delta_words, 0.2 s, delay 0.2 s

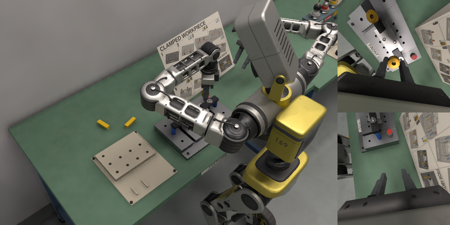R 337 1035 1265, -38 87 -33, -65 0 76, 41. L 159 1007 1044, 0 100 -1, 7 1 100, 31. Base. Camera 1185, 0 74 68, 100 -1 0

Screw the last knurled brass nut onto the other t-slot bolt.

R right 0 tipaway 0 L right 27 down 48 away 33 tipaway 0 close 31 B500500500
